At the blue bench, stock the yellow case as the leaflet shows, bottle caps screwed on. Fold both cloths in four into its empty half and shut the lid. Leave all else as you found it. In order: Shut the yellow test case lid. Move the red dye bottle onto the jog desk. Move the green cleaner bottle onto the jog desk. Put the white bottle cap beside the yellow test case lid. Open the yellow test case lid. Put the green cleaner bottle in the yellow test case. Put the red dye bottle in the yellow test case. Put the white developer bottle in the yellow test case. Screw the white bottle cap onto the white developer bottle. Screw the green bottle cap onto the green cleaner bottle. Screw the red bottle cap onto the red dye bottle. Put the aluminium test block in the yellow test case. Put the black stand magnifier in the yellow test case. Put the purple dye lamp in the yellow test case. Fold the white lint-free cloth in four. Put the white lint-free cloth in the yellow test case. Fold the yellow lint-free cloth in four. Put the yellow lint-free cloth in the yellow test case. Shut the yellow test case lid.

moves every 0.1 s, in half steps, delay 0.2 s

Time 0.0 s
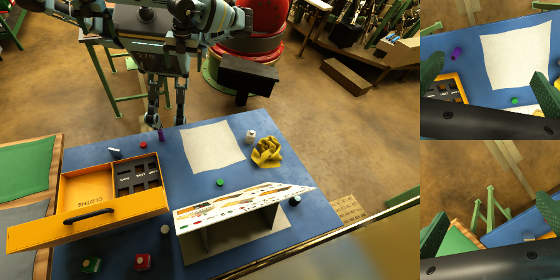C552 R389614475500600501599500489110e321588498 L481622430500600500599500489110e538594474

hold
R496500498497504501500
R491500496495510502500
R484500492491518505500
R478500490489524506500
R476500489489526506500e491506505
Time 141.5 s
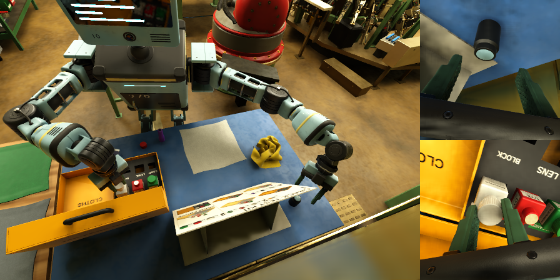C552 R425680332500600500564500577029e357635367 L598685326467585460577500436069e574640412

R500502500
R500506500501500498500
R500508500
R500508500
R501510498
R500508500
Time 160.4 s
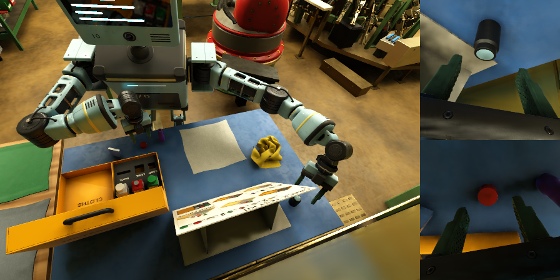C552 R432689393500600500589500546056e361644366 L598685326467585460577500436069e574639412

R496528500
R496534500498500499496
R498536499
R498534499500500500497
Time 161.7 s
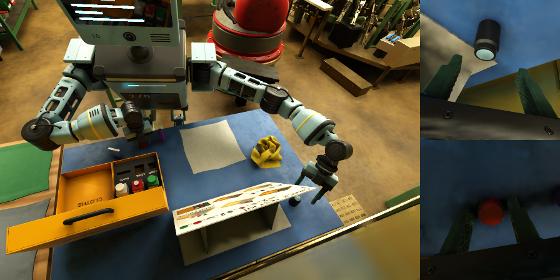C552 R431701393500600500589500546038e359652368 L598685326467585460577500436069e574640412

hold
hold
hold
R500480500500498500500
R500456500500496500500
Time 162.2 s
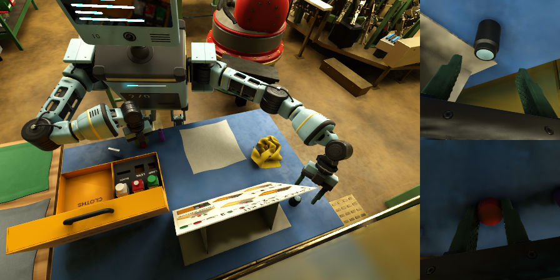C552 R431701393500600500589500546029e359652368 L598685326467585460577500436069e574640412

R500438500500494500500
R501426498500494500500
R503422495500492500500
R501424487499492502500e502442496
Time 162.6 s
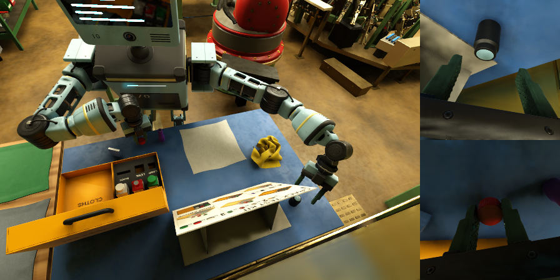C552 R431686393500600500587500550029e359644367 L598685326467585460577500436069e574640412

R503434469499488502500e496434500
R507448446500486500500e489444504
R509470432500486500500e488472503
R509488423500486500500
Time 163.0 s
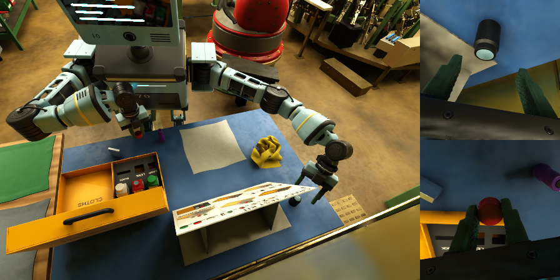C552 R432674386500600500582500557029e359632367 L598685326467585460577500436069e574640412

R510498421500484500500
R511498419497484501500
R511498419497486501500
R510498421498486499500
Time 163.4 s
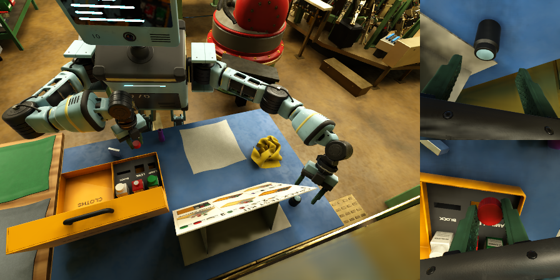C552 R435672369500600500575500566029e359632367 L598685326467585460577500436069e574640412

R510500421498486499500
R511500419497484501500
R511500419497484501500
R509498423497486501500
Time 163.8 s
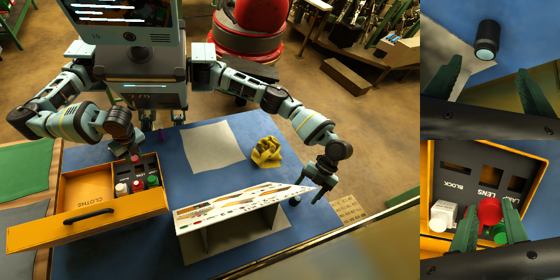C552 R437672349500600500566500575029e363632366 L598685326467585460577500436069e574640412

R509498438498490499500
R506498454498492499500
R502500477
R501500494
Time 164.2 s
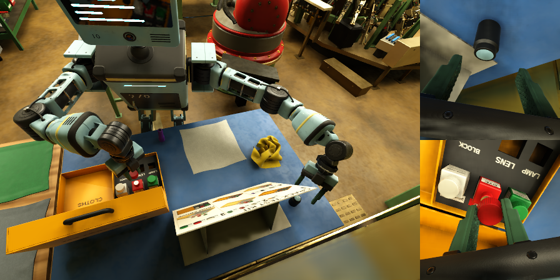C552 R439672338500600500560500580029e368632365 L598685326467585460577500436069e574640412

hold
hold
R502506501
R502514501502498501500
R500522500
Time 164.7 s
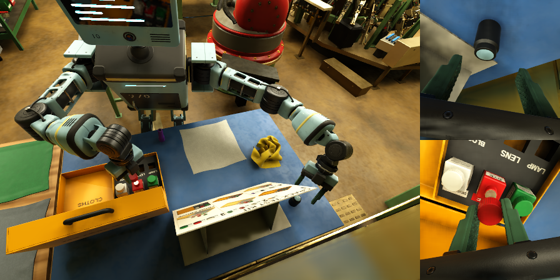C552 R439672337500600499560500580029e368632365 L598685326467585460577500436069e574640412

R500524500
R499526502500498500500
R499526502
R500520500
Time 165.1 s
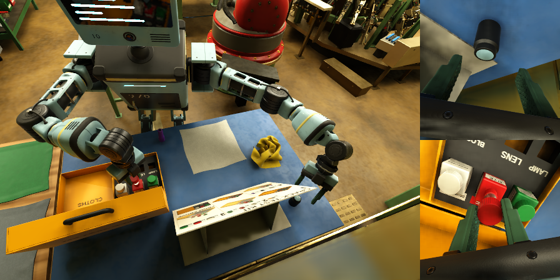C552 R439676337500600500559500581029e368635365 L598685326467585460577500436069e574640412

R500514500
R500508500
hold
hold
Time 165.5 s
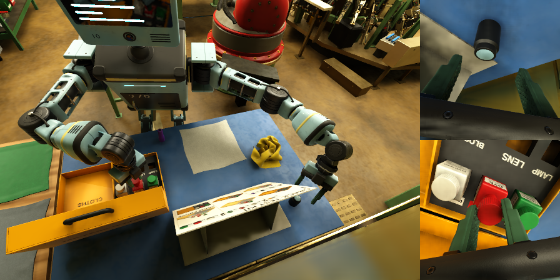C552 R439680337500600500559500581029e368636365 L598685326467585460577500436069e574640412

R500500500500498500500
R500502500
R501506498
R501508498
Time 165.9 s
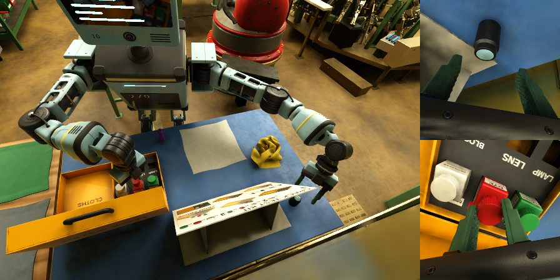C552 R439681337500600500558500582029e368637365 L598685326467585460577500436069e574640412

R500508500
R500500500
hold
hold
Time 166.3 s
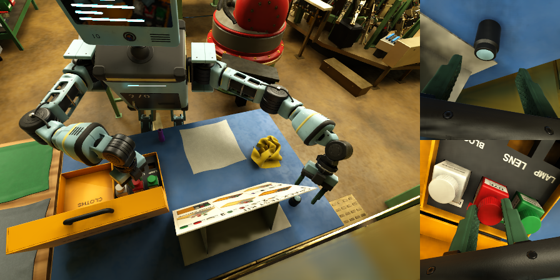C552 R439682337500600500558500582029e368637365 L598685326467585460577500436069e574640412

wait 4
R500502500
R500504500
R500506500
R500506500
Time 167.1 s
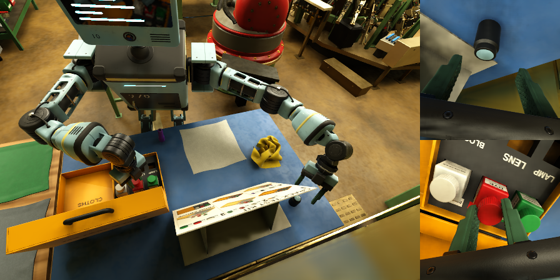C552 R439682337500600500558500582029e368637365 L598685326467585460577500436069e574640412

R500504500
R500504500
R500504500
R500506500
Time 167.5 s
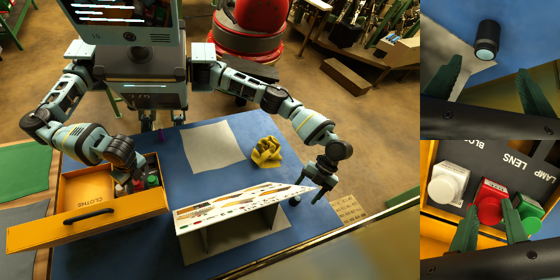C552 R439683337500600500558500581029e368638365 L598685326467585460577500436069e574640412

R500506500
R500504500
R500504500
R500506500
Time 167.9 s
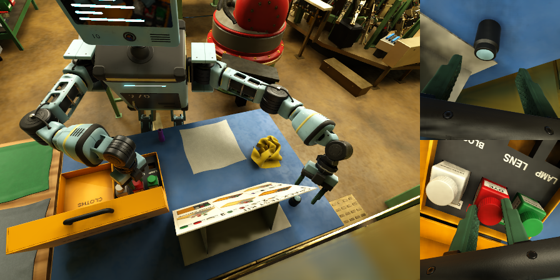C552 R439683337500600500558500581029e368638365 L598685326467585460577500436069e574640412

hold
R500504500
hold
R501504503
R502504501
R501506498
hold
R501504498
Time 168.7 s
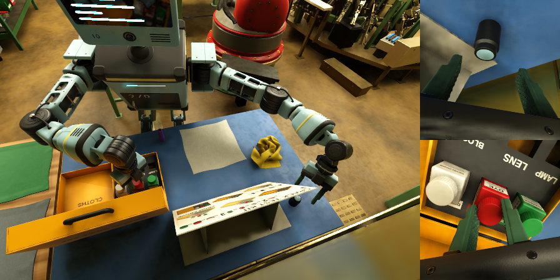C552 R439683337500600501558500581029e368638365 L598685326467585460577500436069e574640412

R499504497
R498504499
R497504501
hold
R497504503
R498506504
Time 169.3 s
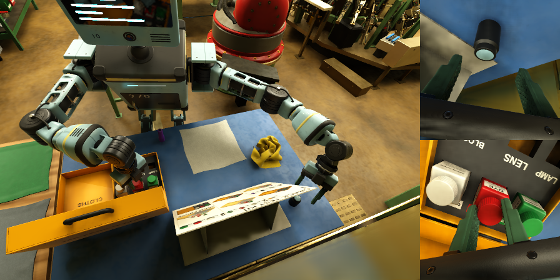C552 R439683337500600500558500581029e367638365 L599685326467585460577500436069e574640412

R501506503
R504504502
R504506502
R504506500
